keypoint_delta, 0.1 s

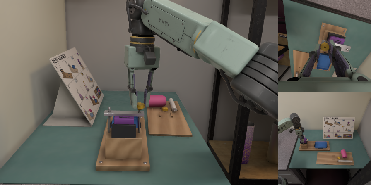R 10 211 672, 0 100 0, -97 0 -25, 23. Base. Camera 392, 1 27 96, 100 -3 0

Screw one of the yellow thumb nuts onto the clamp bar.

R500508500488500497512500503
